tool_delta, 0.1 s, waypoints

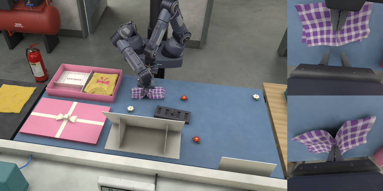R 30 1173 1308, 8 88 47, -99 0 17, 2. L 42 1171 1394, -2 100 -9, -99 0 17, 35. Base. Camera 1213, 0 69 73, 100 0 0

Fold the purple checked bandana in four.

R500500500500500500498 L507502506500502500500 B500500500
